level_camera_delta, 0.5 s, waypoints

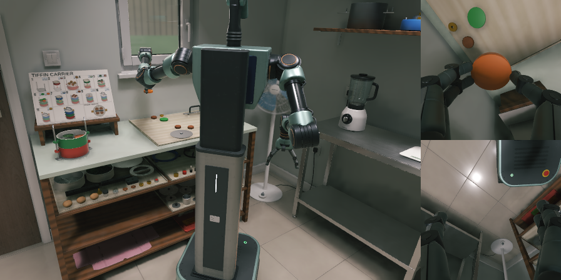R 390 671 1335, 0 100 0, -96 0 27, 126, tips 0 -75 146, 12 74 147, -12 74 147. L -401 426 1891, 0 100 3, -2 3 -100, 52, tips 0 36 145, 12 -34 146, -12 -32 146. Base. Camera 1465, 1 38 93, 100 -3 0

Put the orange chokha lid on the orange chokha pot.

R500500500500500500500i500500500m500500500 L501500500500500500485t500486498i500511498m500509498 B445490665
